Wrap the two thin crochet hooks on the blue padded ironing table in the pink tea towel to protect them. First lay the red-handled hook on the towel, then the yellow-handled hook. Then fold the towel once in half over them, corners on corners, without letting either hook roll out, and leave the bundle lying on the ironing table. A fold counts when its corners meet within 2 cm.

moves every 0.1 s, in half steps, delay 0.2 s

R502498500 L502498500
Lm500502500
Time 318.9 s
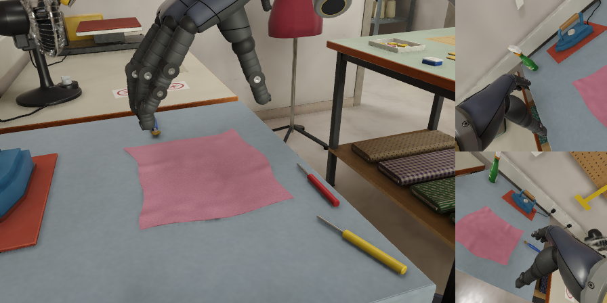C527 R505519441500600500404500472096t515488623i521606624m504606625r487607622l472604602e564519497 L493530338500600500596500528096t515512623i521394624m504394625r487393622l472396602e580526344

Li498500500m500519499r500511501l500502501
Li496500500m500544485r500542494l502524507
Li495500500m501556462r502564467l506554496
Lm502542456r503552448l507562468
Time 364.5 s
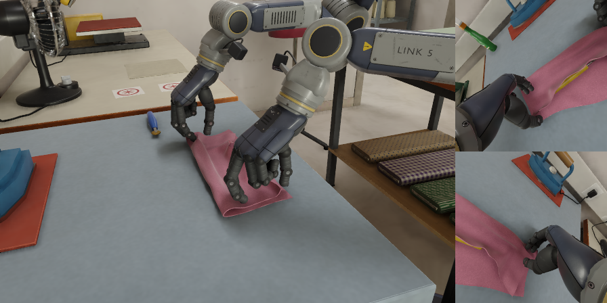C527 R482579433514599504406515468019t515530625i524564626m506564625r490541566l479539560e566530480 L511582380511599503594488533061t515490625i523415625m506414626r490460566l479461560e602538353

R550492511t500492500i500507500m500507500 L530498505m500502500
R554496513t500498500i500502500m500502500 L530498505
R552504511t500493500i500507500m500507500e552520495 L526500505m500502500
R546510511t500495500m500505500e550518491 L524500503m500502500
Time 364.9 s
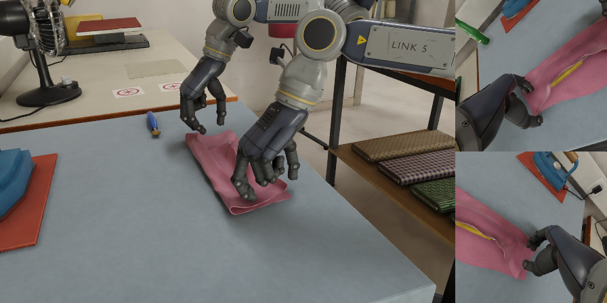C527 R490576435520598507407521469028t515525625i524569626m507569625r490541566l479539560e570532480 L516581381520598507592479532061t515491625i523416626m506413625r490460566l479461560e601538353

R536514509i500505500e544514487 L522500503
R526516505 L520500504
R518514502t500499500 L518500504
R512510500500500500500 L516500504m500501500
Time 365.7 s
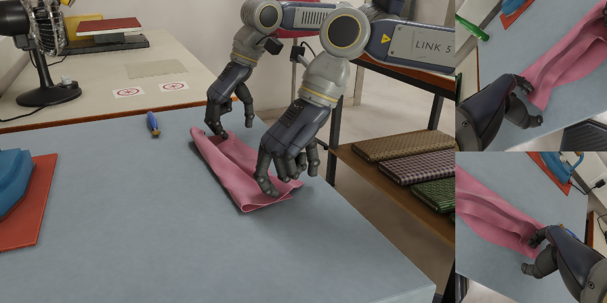C527 R502581438520598507407521469043t515518625i524576626m507576625r490541566l479539560e585537475 L524581383520598507592479532060t515491625i523416626m506416625r490460566l479461560e608539353

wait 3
L502500500
hold
hold
R502500500 Li501500499
R502506500 L502504498500502500500m500499500
R502508500 L502508498
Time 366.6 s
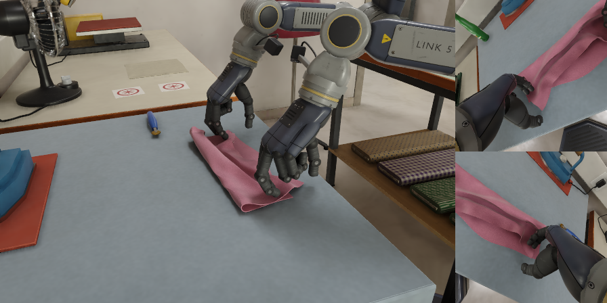C527 R502581438520598507407521469043t515518625i524576626m507576625r490541566l479539560e585537475 L524581383520598507592479532060t515491625i523416626m506416625r490460566l479461560e608539353

R504506498 L502510500i500499500
R502504500 L502510500
R500504502 L500508498i500498501
R498504504m500501500 L496508494m500497501
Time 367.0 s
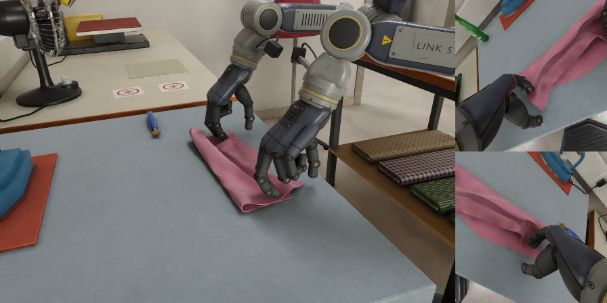C527 R502582438520598506407521469043t515518625i524576626m507576625r490541566l479539560e585537475 L524582383519598506593480531059t515491625i524417625m506417624r490460566l479461560e608539353

R496504508 L492506492i500497501
R496504510 L490506492i500495501m500495502
R496504510 L488506490i500493501
R496504510 L488506490i500492500m500494501
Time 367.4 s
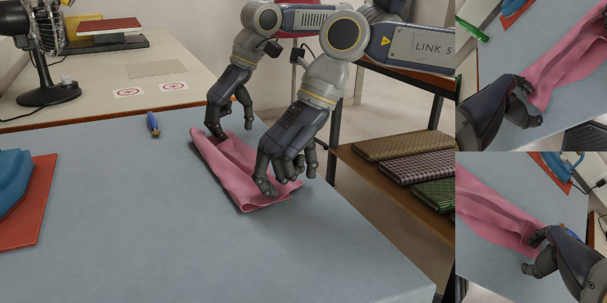C527 R501582438520598506407521468043t515518625i524575625m507576625r490541566l479539560e585537475 L522582383519598506593480531057t515491625i524420625m506418625r490460566l479461560e607539353

R496504510 L490506490i500491500m500493501
R494504510i500502500m499502501 L490506490
R494504510 L488506490i500492500m500493501
R496504510i500503500 L488506490i500492500
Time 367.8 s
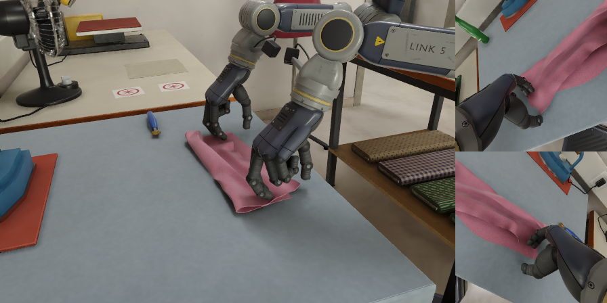C527 R500582440520598506407520468042t515518625i524575625m507576625r490541566l479539560e585537476 L520582382519598506593480531058t515490625i523418626m506418625r490460566l479461560e605539353

R496504510 L488504490i501492499m500493501
R496504510i499503500m500503501 L490504492i501492499
hold
hold
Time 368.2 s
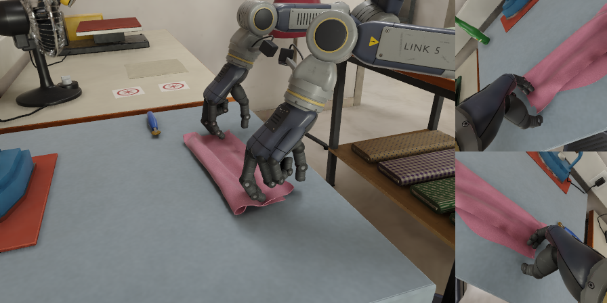C527 R499582441520598506407520468042t515518625i524575625m506575625r490541566l479539560e584537477 L517581380519598506593480531060t515490625i524415626m506416625r490460566l479461560e603538353

Ri500503501 Li500497500
Li500498500
R500498504m500504501 L500500496i500499500
R500488504502502500500 L500490496502500498500
R500478502502502500500 L500480498i500501500
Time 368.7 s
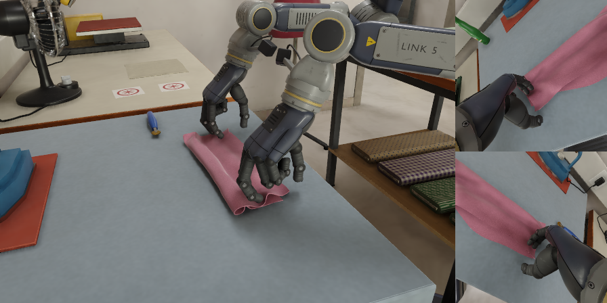C527 R499582442519598506407520468043t515518625i524576625m506576625r490541566l479539560e584536477 L517581380519598506593480531062t515491625i524412625m506415625r490460566l479461560e602538353

R502468498i500499500m500499500 L500470498i500503500m500499500
R506468498m500498500 L504468500i500504500m500504499
R508472502i500498500 L508472500m500505499
R508480502 L508482500
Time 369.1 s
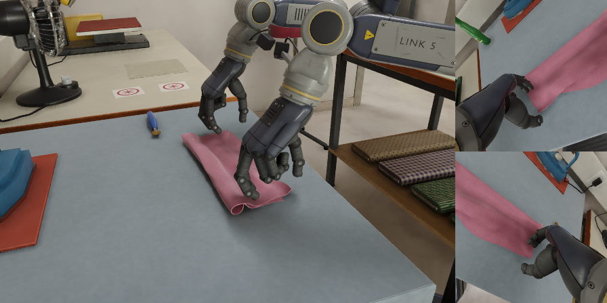C527 R498578442520598507407521469046t515518625i524578626m506579626r490541566l479539560e583536478 L516578380520598507593478531064t515491625i524413625m506410626r490460566l479461560e602538353

L504492500
L502498500
hold
hold
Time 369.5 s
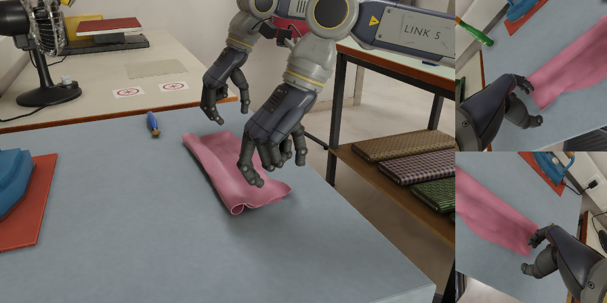C527 R500574442520598507407521469044t515518625i523576626m506577626r490541566l479539560e583536478 L517574380520598507593478531061t515491625i524415625m506415625r490460566l479461560e601538353

hold
L518500506
L532502511498498502500
L538506515
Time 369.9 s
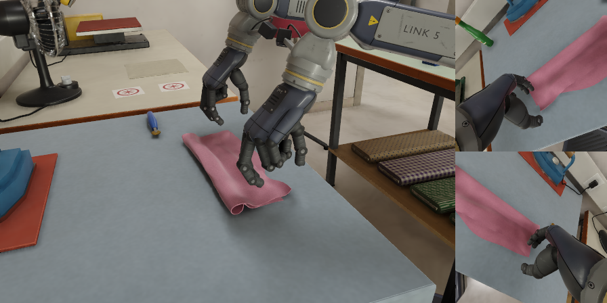C527 R499574442520598507407521469044t515518625i523576626m506577626r490541566l479539560e583536478 L517574380520598507593478531060t515491625i524415625m506415625r490460566l479461560e601538353

L538512515
L534518513
L528522511
L520520508
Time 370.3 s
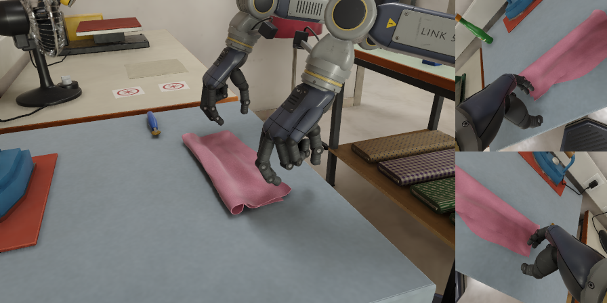C527 R500574442520598507407521469044t515518625i523576626m506577626r490541566l479539560e583536478 L525576383519598506593480532060t515491625i524415625m506415625r490460566l479461560e607539353

L514516502
L510512500
L506510500
hold
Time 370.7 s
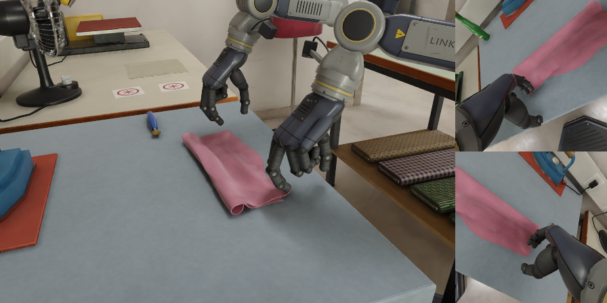C527 R499574442520598507407521469044t515518625i523576626m506577626r490541566l479539560e582536478 L529580385520598506593479532060t515491625i524415625m506415625r490460566l479461560e611540352

hold
hold
L502494502
L504490504502502500500
L504494506
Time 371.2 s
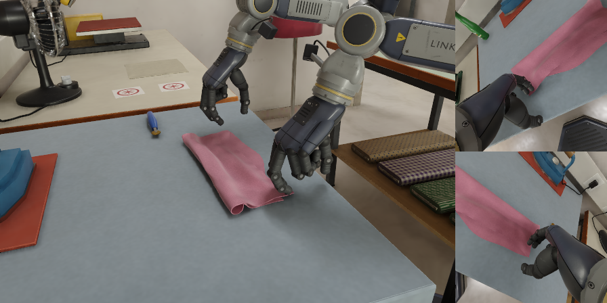C527 R499574442520598507407521469044t515518625i523576626m506577626r490541566l479539560e582536478 L529581385520598506592479532060t515491625i524415625m506415625r490460566l479461560e612540352

L506500506
L504508506
L504512502
L504508500
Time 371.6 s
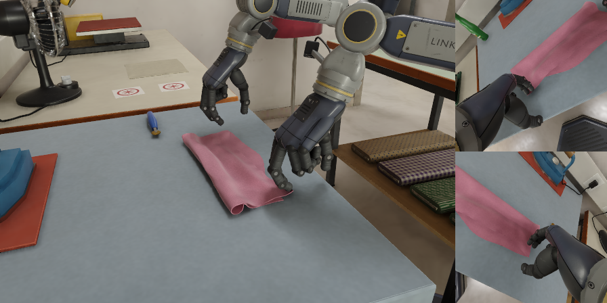C527 R499574442520598507407521469044t515518625i523576626m506577626r490541566l479539560e582536478 L530580386520598507593479531060t515491625i524415625m506415625r490460566l479461560e612540352

L502504498
L502504494
L500502490
L496502486
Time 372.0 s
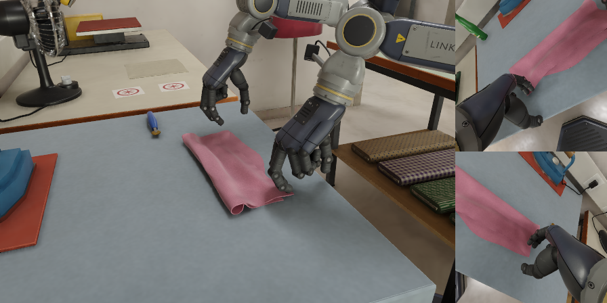C527 R499574442520598507407521469044t515518625i523576626m506577626r490541566l479539560e582536478 L530582386519598507593479531060t515491625i524416625m506416625r490460566l479461560e612540352

L494502484i499499501
L494502484
L494502484i499497501
L492500486m500499501
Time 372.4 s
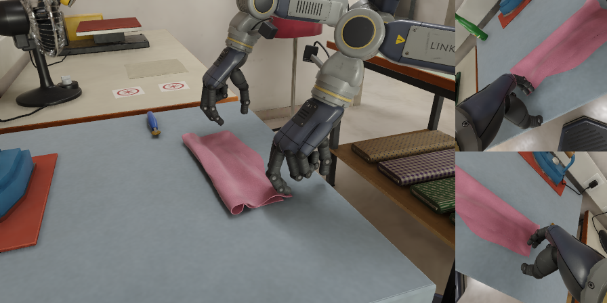C527 R499574442520598507407521469044t515518625i523576626m506577626r490541566l479539560e582536478 L528582385519598507593479531059t515491625i524418625m506417625r490460566l479461560e612540352

L492500488i500495500
L492500490m500499501
L492500492i500495499
L492500494m500498500
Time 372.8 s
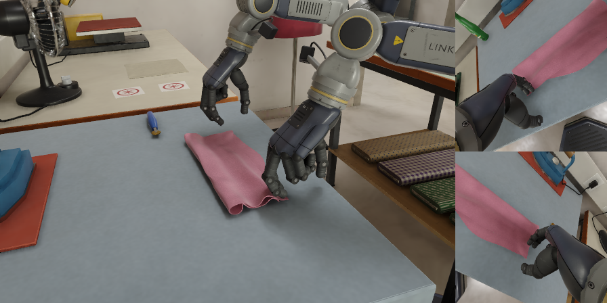C527 R499574442520598507407521469044t515518625i523576626m506577626r490541566l479539560e582536478 L527582383519598507593479531059t515491625i523418626m506416626r490460566l479461560e611540352

L494498496
Li501498500
Li501500500
Li500502500
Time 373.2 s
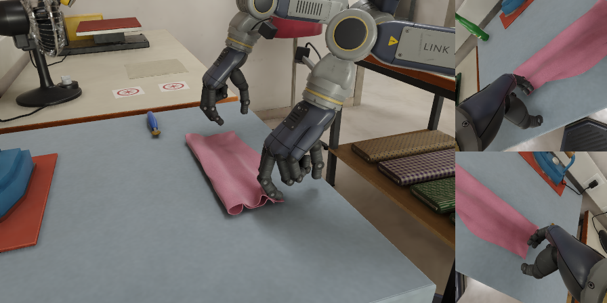C527 R499574442520598507407521469044t515518625i523576626m506577626r490541566l479539560e582536478 L525581382520598507593479531061t515491625i523414625m506416626r490460566l479461560e609540352

hold
Li500502500
Lm500499499
R502496498 L502498500m500500499
R502482498 L502484500
R502468500t500496500i500503500m500503500 L504468498
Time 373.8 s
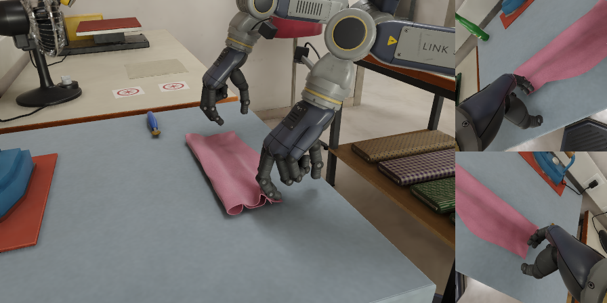C527 R499574442520598507407521469044t515518625i523576626m506577626r490541566l479539560e582536478 L524581381520598507593479531061t515491625i524415625m506415625r490460566l479461560e609540352

R506458506498500506500t500494500i500506500m500505500 L506456494498500506500
R508452514496500512500e518504504 L510448490494500512500
R517452534496500514500e534506499 L519440476494500514500m500501501
R523454551496500514500 L527434461494500514500
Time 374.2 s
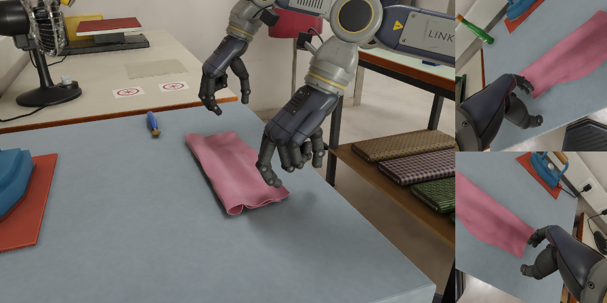C527 R499567443517598506407518469052t515514625i524580626m506581626r490541566l479539560e582535479 L525574381517598506593482531060t515491625i524415625m506415625r490460566l479461560e609540352

R523464557494500514500 L527442453494500514500
R521478554494500514500e547516453 L527456455494500514500
R517488544496500512500e534516437 L521470461496500512500
R513494530498500508500e521512439 L515480472496500508500
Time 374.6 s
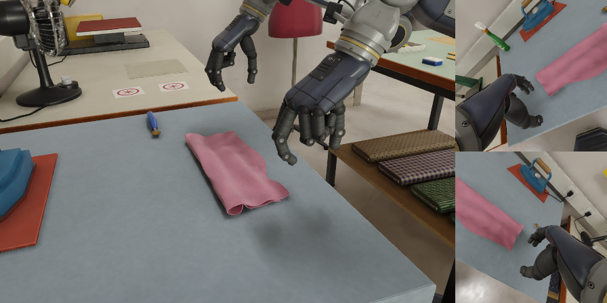C527 R503559454506600502405506469055t515512625i524582626m506582626r490541566l479539560e592538476 L529561373506600502595494532060t515491625i524415625m506416626r490460566l479461560e616541351

R508498516500498504500e507506466 L510490486498500504500
Re502502490
R502498502500500500500 L502500500
hold
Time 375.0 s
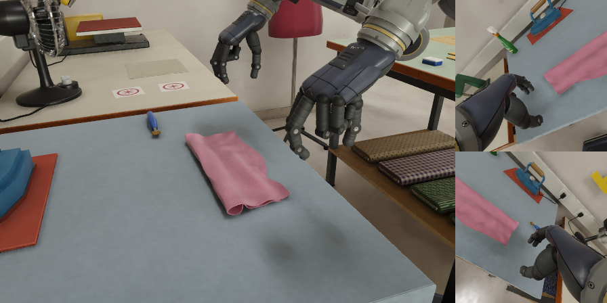C527 R505558460500600501405500468055t515512625i524582626m506582626r490541566l479539560e597540464 L532558368500600500595500532060t515491625i524415625m506416626r490460566l479461560e623541351

L500500502t500504500i500496500m500496500
L490506512502500496500t500505500i500495500m500495500
L477512527504500492500
R502500498 L465524539504500490500
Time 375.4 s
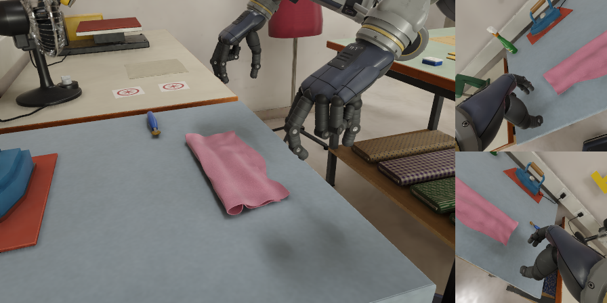C527 R505557460500600500405500468055t515512625i524582626m506582626r490541566l479539560e597540464 L531558368501600500595499532063t515492625i524414625m506414626r490460566l479461560e622541351

L461538543504498490500
L465554543504498490500
L471562535504500492500
L479558525504500492500
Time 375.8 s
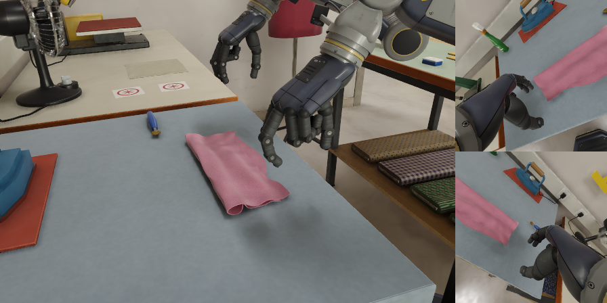C527 R505558460500600500405500468055t515512625i524582626m506582626r490541566l479539560e597540464 L524565377509600503594491532069t515495625i524411625m506411626r490460566l479461560e612540352

L488548512504500492500
L494536504504500492500
L498526502504500492500
L500518500504500494500
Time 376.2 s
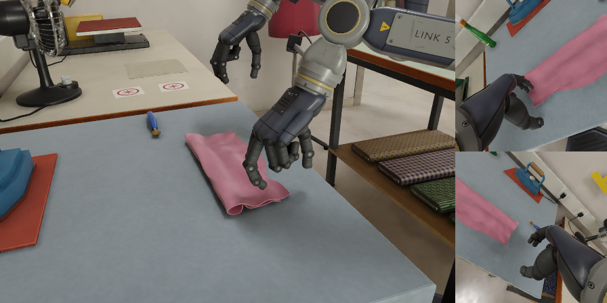C527 R505557460500600500405500468055t515512625i524582626m506582626r490541566l479539560e597540464 L519577382516599505593483532069t515495625i524411625m506411626r490460566l479461560e606539353

L502512498502500498500
L500506498
L498504498
L494500496
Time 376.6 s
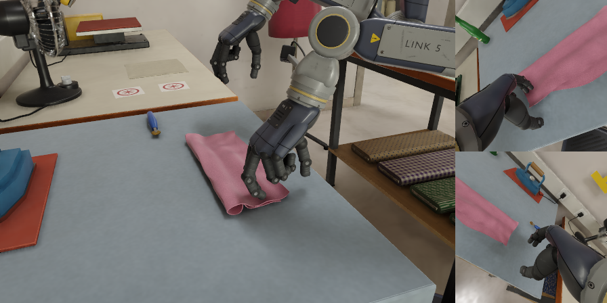C527 R505558460500600500405500468055t515512625i524582626m506582626r490541566l479539560e597540464 L519581382520598507593479532069t515495625i524411625m506411626r490460566l479461560e604538353

L490500494m500498500
L486500494
L486500494m500497500
L488500494
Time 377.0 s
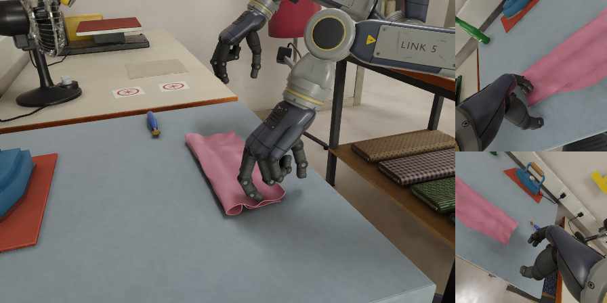C527 R505558460500600500405500468055t515512625i524582626m506582626r490541566l479539560e597540464 L517581381519598507593479532069t515495625i524411625m506412625r490460566l479461560e603538353

L490500494
L490500494m500497500
L492500494
L496500496
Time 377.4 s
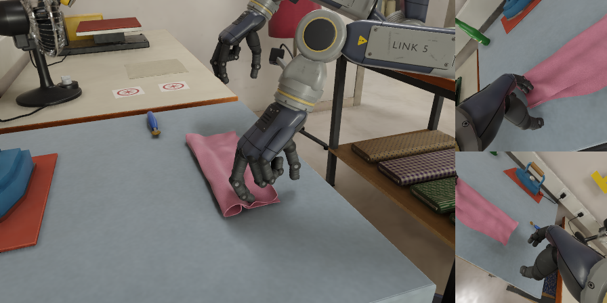C527 R505558460500600500405500468055t515512625i524582626m506582626r490541566l479539560e597540464 L514581380519598507593479532070t515496625i524411625m506412625r490460566l479461560e600537353

Lm500497500
hold
hold
L502484500
L502468498
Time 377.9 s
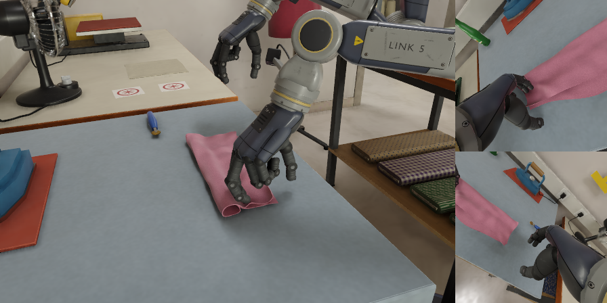C527 R505558460500600500405500468055t515512625i524582626m506582626r490541566l479539560e597540464 L513581380519598507593480532070t515496624i524411625m506411625r490460566l479461560e599537353

L504458496498500504500m500500501
L512456492496500510500m500502500
L526452485496500512500
L535446475496500510500
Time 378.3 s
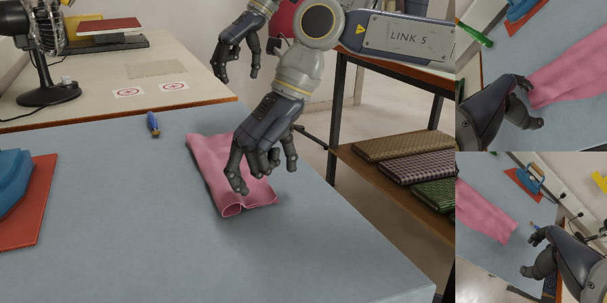C527 R505558460500600500405500468055t515512625i524582626m506582626r490541566l479539560e597540464 L513576379518598506593481532071t515496624i524411625m506408625r490460566l479461560e599537353

L545448467496502510500
L551454461496502510500
L549464463496500510500
L541472469496500510500
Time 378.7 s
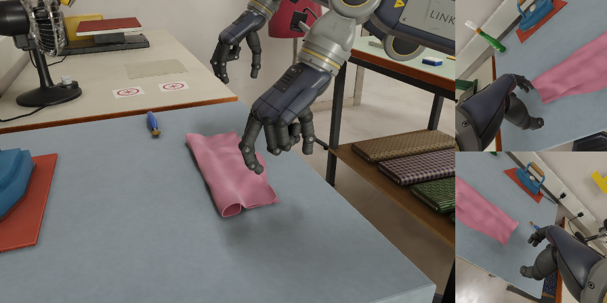C527 R505557460500600500405500468055t515512625i524582626m506582626r490541566l479539560e597540464 L519565374509600503594490532070t515496624i524411625m506410625r490460566l479461560e607539352

L531480475496500508500
L522488483498500506500
L512494492498500504500
L506498496
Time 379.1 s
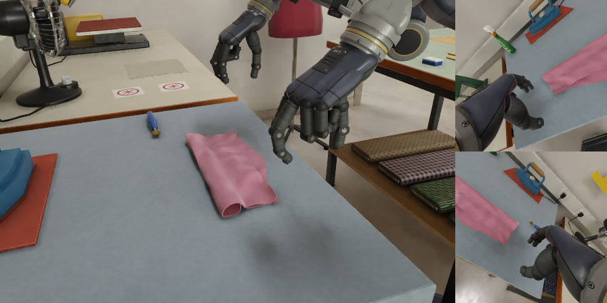C527 R505557460500600500405500468055t515512625i524582626m506582626r490541566l479539560e597540464 L528558368502600501595498532070t515496624i524411625m506410625r490460566l479461560e618541351

hold
hold
hold
hold
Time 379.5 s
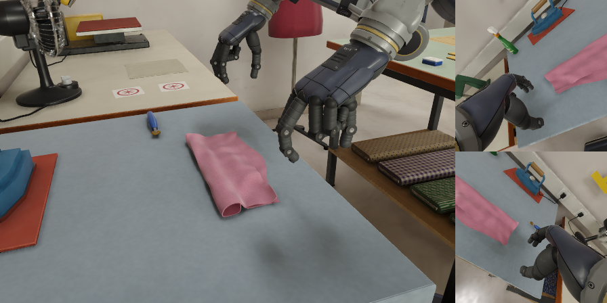C527 R505558460500600500405500468055t515512625i524582626m506582626r490541566l479539560e597540464 L529558366500600500595500532070t515496624i524411625m506410625r490460566l479461560e621541351

hold
hold
hold
hold
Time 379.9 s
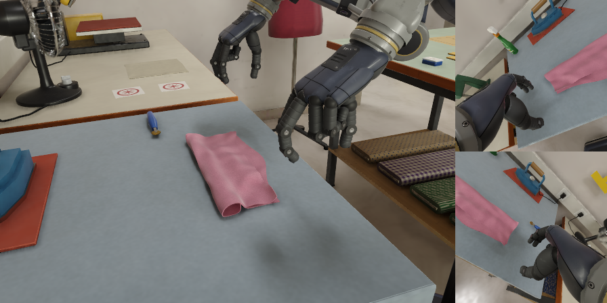C527 R505557460500600500405500468055t515512625i524582626m506582626r490541566l479539560e597540464 L529558366500600500595500532070t515496624i524411625m506410625r490460566l479461560e621541351

hold
hold
hold
hold
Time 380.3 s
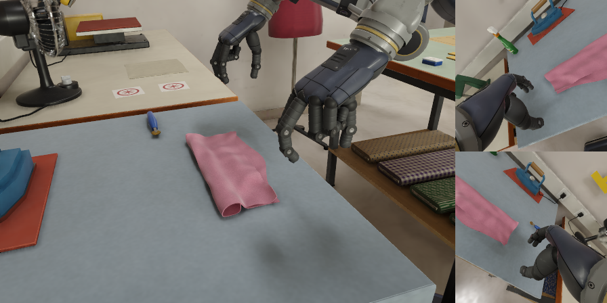C527 R505557460500600500405500468055t515512625i524582626m506582626r490541566l479539560e597540464 L529558366500600500595500532070t515496624i524411625m506410625r490460566l479461560e621541351

done
